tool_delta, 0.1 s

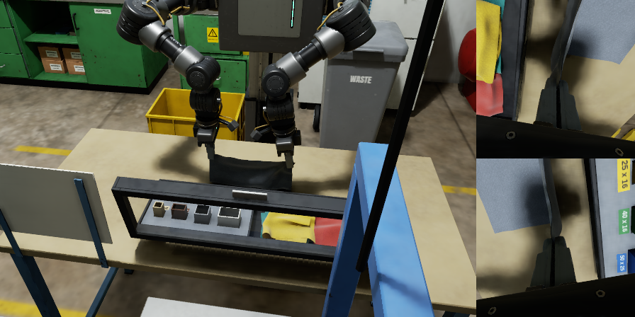R -87 755 1040, 4 100 6, -15 7 -99, 2. L 159 754 993, 21 98 4, 13 -7 99, 2. Base. Camera 884, 0 60 80, 100 0 0

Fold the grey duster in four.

R499501501500500500498 L501499501500500500499 B500500500
